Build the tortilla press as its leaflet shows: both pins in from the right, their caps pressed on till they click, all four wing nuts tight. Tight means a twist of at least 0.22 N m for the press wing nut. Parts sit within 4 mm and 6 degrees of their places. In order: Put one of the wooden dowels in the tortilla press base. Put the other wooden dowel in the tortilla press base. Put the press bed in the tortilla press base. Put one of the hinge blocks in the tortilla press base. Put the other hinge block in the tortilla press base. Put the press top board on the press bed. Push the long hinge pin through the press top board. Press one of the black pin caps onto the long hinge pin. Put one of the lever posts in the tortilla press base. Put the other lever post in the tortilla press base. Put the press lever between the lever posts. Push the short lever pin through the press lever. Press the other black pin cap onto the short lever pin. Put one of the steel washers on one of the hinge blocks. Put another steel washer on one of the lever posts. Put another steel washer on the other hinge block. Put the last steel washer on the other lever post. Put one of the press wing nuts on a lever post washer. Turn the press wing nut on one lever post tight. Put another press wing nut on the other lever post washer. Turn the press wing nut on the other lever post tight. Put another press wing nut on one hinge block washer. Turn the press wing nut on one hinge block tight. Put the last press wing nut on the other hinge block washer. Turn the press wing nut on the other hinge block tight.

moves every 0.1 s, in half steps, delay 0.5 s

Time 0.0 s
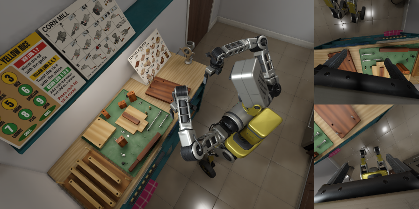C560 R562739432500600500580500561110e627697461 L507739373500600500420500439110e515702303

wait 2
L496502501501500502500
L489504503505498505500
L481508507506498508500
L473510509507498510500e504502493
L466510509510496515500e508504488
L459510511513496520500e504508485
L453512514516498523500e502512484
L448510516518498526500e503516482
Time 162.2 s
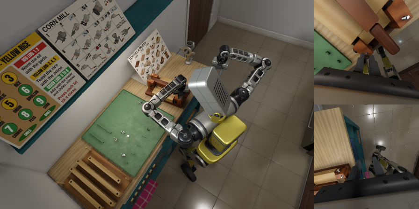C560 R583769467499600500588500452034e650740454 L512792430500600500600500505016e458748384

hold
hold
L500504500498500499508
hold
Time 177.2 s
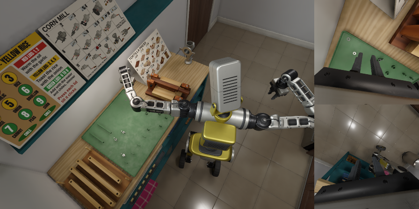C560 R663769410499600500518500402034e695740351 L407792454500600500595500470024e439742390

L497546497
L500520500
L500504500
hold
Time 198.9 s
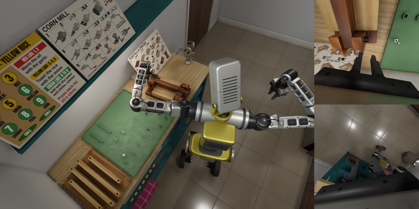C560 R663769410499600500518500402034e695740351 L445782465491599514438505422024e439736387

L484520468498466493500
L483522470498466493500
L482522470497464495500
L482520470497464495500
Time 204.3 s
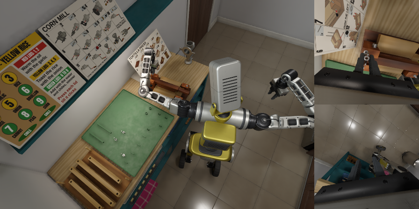C560 R663768410499600500518500402034e695740351 L458779487500600499589500454015e450751421

L499518498
L501520498
L500518500500506500500
L500510500500544500500
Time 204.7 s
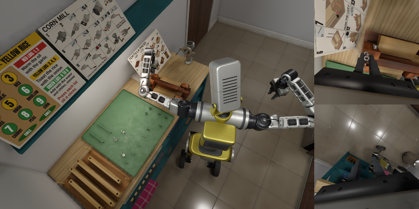C560 R663769410499600500518500402034e695740351 L458779487500600500589500454015e450751421

L500504500500578500500
L500504500500558500500
L500504500500522500500
hold
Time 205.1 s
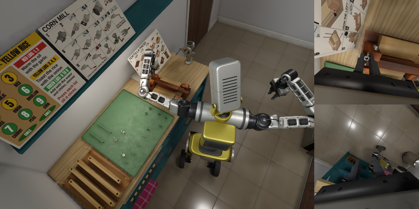C560 R663769410499600500518500402034e695740351 L458783487500600500588500452015e449752419

hold
L500502500500500500515
L498502501500500500535
L492500508
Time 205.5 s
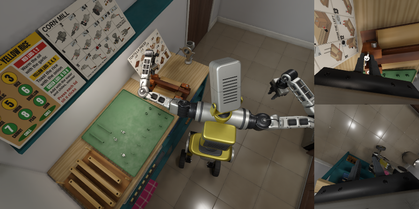C560 R663769410499600500518500402034e695740351 L458783487500600500564500423015e449752419

L484496514
L473496501500494500500
L463500485500490500500
L457500498502488501500
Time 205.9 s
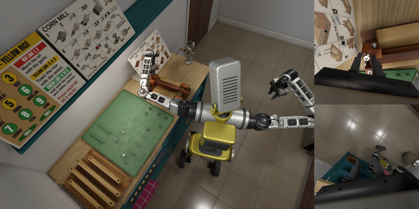C560 R663769410499600500518500402034e695740351 L458783487500600500564500423050e449752419

L460500522502488501500
L481502536500488500500
L501502542500488500500
L518500540499488502500
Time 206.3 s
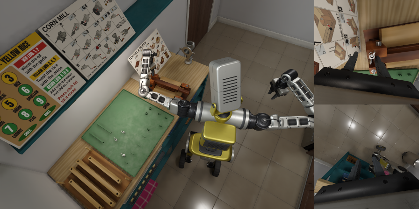C560 R663769410499600500518500402034e695740351 L452783487500600500567500425050e449751419

L531500532499488502500
L540500511502488501500
L543500489502488501500
L530500469500488500500
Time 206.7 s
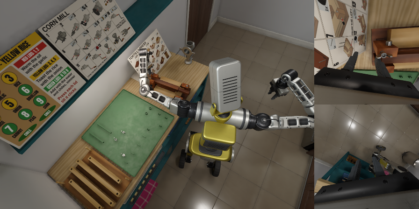C560 R663769410499600500518500402034e695740351 L447783492500600500572500431050e451752423

L516500457498490499500
L497500453500488500500
L479500457501488498500
L463500469498488499500
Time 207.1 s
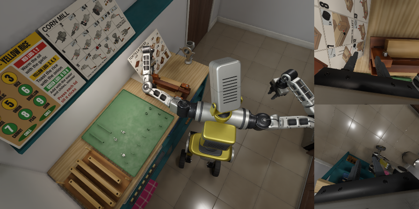C560 R663769410499600500518500402034e695740351 L455783496499600501579501439049e455753428

L454500485498488499500
L454502508500488500500
L463502527500488500500
L485500539500490500500
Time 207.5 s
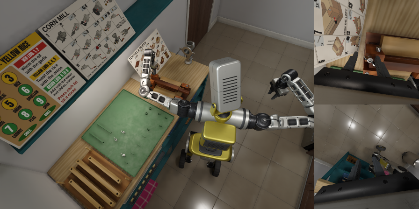C560 R663769410499600500518500402034e695740351 L455783487499600501584501446050e449752419

L509500542500490500500
L527500537501488502500
L536500529501488502500
L541502508500488500500
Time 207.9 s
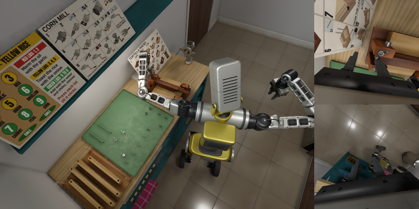C560 R663769410499600500518500402034e695740351 L446783488500600500589500454050e449752419

L542502483500488500500
L525500463500488500500
L505500452500488500500
L489500449500488500500
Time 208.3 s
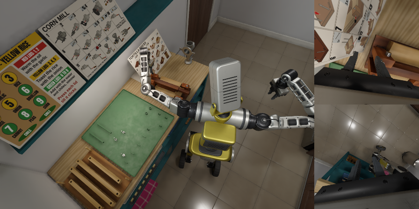C560 R663769410499600500518500402034e695740351 L450783495499600500593501462049e455753427

L478500454498488499500
L462500473499488498500
L454500495501490498500
L461500520500488500500
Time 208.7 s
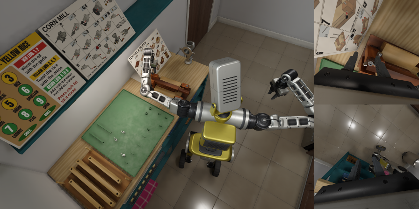C560 R663769410499600500518500402034e695740351 L455783490499600500595501470049e452754424

L475500537500488500500
L494502544500488500500
L507502541499488502500
L524502532501488502500
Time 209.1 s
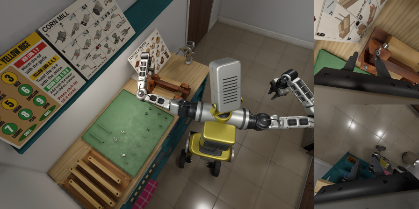C560 R663769410499600500518500402034e695740351 L448783483500600500598500480050e446750414

L539500515501488502500
L543500494500488500500
L539500474501488498500
L524500459500488500500
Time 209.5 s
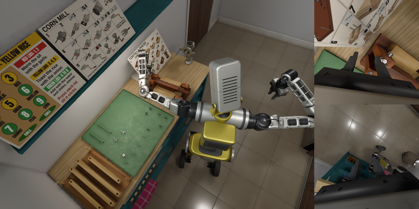C560 R663769410499600500518500402034e695740351 L446783491500600500599500489050e452753424

L507500452500488500500
L486500453500488500500
L469500462499490498500
L459500482499490498500
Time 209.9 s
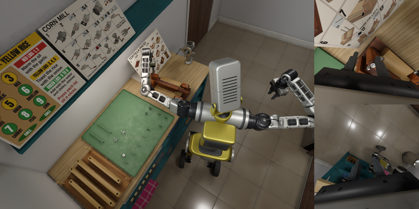C560 R663769410499600500518500402034e695740351 L454784490500600500600500498049e451754422

L454500501500488500500
L462500525499488502500
L481500538500488500500
L501502546500488500500
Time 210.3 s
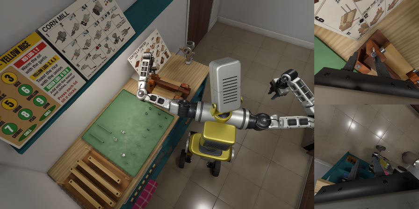C560 R663769410499600500518500402034e695740351 L452784481500600500600500507050e445750412

L515502544499488502500
L534500528499488502500
L545500509502488501500e503500505
L540500484502488501500e484490477
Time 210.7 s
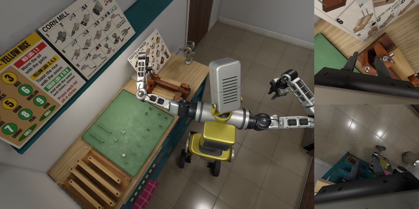C560 R663769410499600500518500402034e695740351 L445784485500600500599500516050e448752416

L530500467500490500479e476486466
L525500476500494500500
L517500490498496501467
L512500501
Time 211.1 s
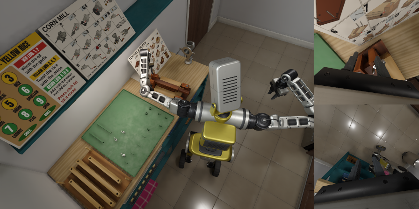C560 R663768410499600500518500402034e695740351 L451784490500600500597500525049e452754423

hold
hold
L500502500500508500500
L500502500500546500500
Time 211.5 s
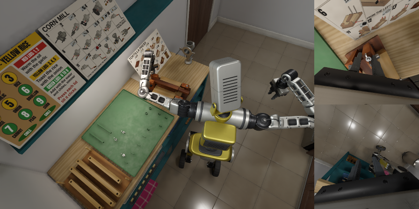C560 R663769410499600500518500402034e695740351 L458784487500600501595500530016e449752418

L500502500498586499500
L500502500498604499500
L500500500500606500500
L500500500500608500500
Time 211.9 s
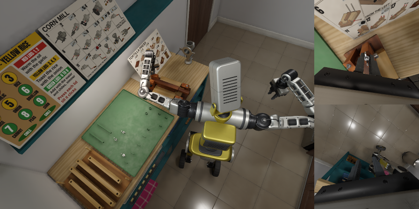C560 R663769410499600500518500402034e695740351 L458784487499600500596501528014e449753419

L500500500500608500500
L500500500500606500500
L500500500500606500500
L500500500500608500500
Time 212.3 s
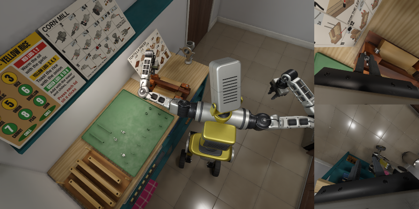C560 R663769410499600500518500402034e695740351 L458784487499600500591501458014e449752419

L500500500500602500500
L500500500500564500500
L500500500500526500500
hold
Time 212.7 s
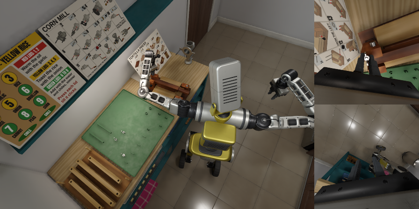C560 R663769410499600500518500402034e695740351 L458784487500600500532500405014e449752419

hold
L500500500500504500516
hold
hold
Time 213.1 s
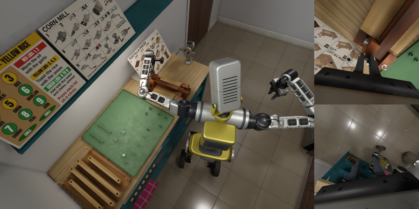C560 R663769410499600500518500402034e695740351 L458784487500600500485500401014e449751418

hold
L500496500
L497472497500502500500
L493450490500506500500
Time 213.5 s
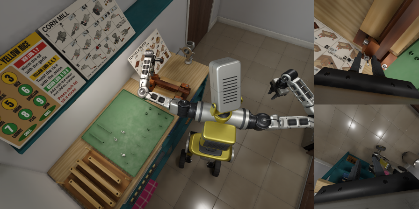C560 R663769410499600500518500402034e695740351 L458784487500600500484500401030e449751419

L480464474500518500500
L466490459499530502500
L455504452500536500500
L456506450500536500500
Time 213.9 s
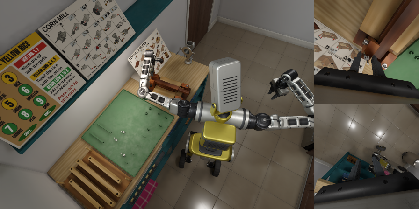C560 R663769410499600500518500402034e695740351 L458783487500600500483500401030e449751419

L456506448500536500500
L456508448500536500500
L458510451498536499500
L461512454498536499500
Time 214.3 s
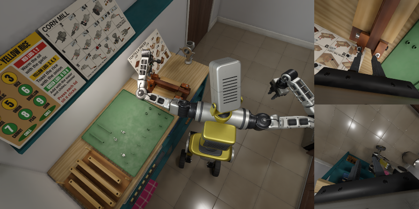C560 R663769410499600500518500402034e695740351 L451777479500600501463500407030e444747411

L464518459500536500500
L467524464500536500500
L468536466500530500500
L472548467500522500500
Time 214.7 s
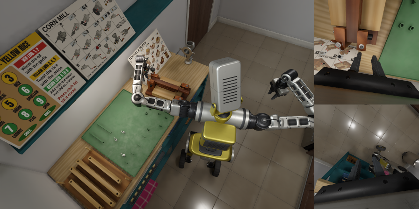C560 R663769410499600500518500402034e695740351 L441779467500600500439500421030e440739396

L479566473500512500500
L485582481500504500500
L490578491
L497562497e498512508
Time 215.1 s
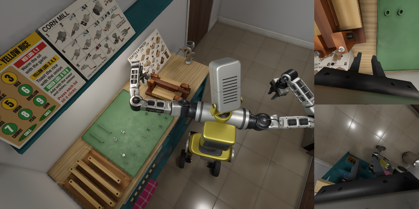C560 R663769410499600500518500402034e695740351 L434785459500600500421500439030e439732387

L500534500e498510506
Le499504502
L500500500
hold
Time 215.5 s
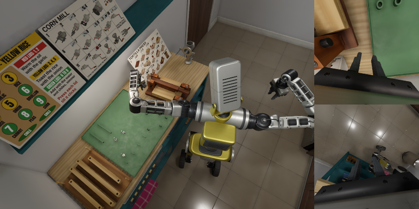C560 R663769410499600500518500402034e695740351 L430801454500600500417500444030e439731384

B500500501
B500500508
B500500520
L499500498 B500500534
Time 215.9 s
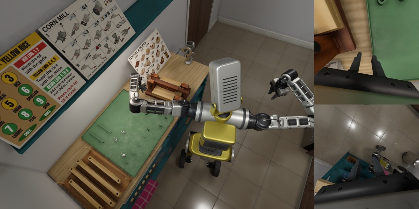C560 R663769410499600500518500402034e695740351 L430805454500600500417500444030e439733385

R498500501 B500500547
B500500558
R499500502 L498500499 B500500565
B500500570
B500500571
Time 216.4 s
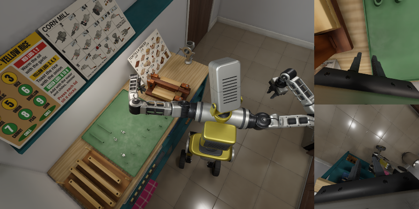C560 R660769414499600500522500403034e695740359 L426805449500600500420500440030e438733377

L501500498 B500500570
B500500566
B500500558
L499500502 B500500548
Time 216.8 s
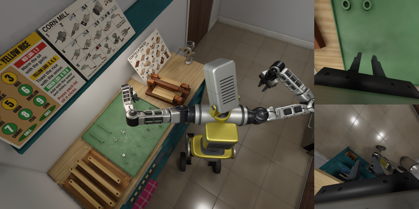C560 R650769429499600500537500407034e693740377 L413805425500600500430500428030e436732359

B500500537
L501500502 B500500523
R502500499 L501500502 B500500509
L501500504
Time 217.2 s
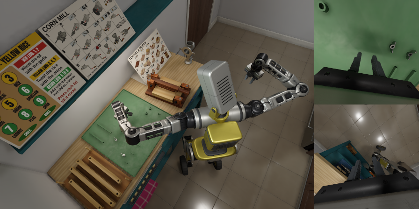C560 R630769447499600500558500419034e683740410 L400805387500600500449500414030e439732326

hold
L500500500
hold
hold
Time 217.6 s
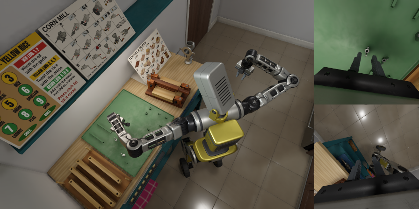C560 R620769453499600500566500425034e678740419 L398805371500600501458500409030e442732317

L499530502
L499560502
L500560500
L500544500
L500524500
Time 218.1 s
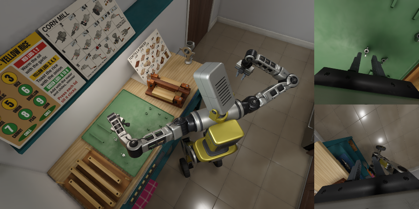C560 R621769453499600500566500425034e679740419 L398805372500600500458500409030e442733317

L500508500
hold
L501500498500500500470
hold
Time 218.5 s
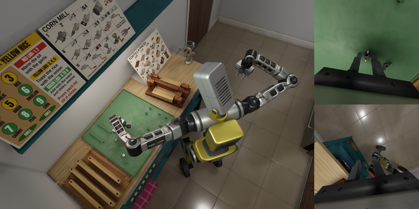C560 R621769453499600500566500425034e679740419 L398815372500600500458500409030e440734319

hold
hold
L501494502
L505474512500496500500
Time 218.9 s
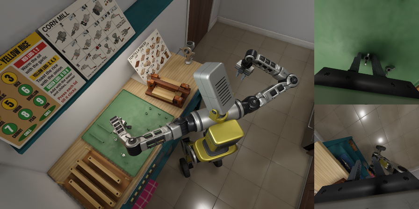C560 R621769453499600500566500425034e679740419 L398818372500600500458500409030e440735320

L514456525500488500500
L528456549500476500500
L539464574500468500500
L545470583498464499500
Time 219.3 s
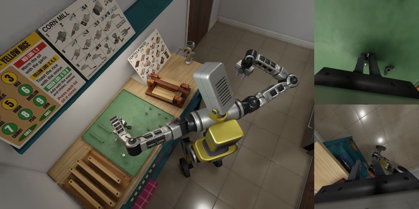C560 R621769453499600500566500425034e679740419 L398818372500600500458500409015e440735320

L545470583500462500500
L545468583501462498500
L545468583501462498500
L545470583500462500500
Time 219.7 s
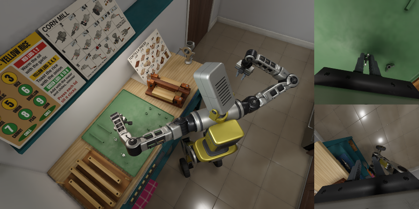C560 R621769453499600500566500425034e679740419 L403810380500600500470500405015e439736322

L547470584500464500500
L547468584500464500500
L545468583502462501500e494526579
L545470583502462501500
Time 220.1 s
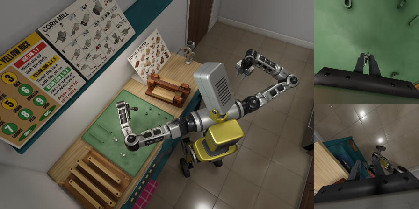C560 R621769453499600500566500425034e678740419 L413803399500600500499500400015e435743333

L546468581500462500500
L546470581500462500500
L545470583500462500500
L545470583500462500500e521484589
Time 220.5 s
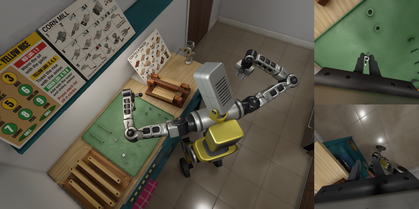C560 R621769453499600500566500425034e679740419 L423796418500600500527500404015e432751349

L545468583500464500500e523466579
L545468583502464501500e528456579
L546468581502462501500e535464576
Re499502502 L546468581502462501500e545462577
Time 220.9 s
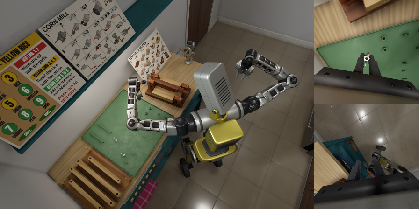C560 R621769453499600500566500425034e678740419 L433789436500600500554500416015e435754370

L542474580500466500500e552466575
L523490565502476501500
L506510543501486502500
L498512520
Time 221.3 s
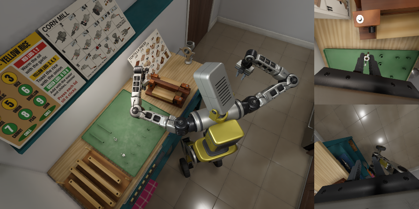C560 R621768453499600500566500425034e679740419 L443782455500600500575500434015e442746388

hold
hold
L500500500
hold
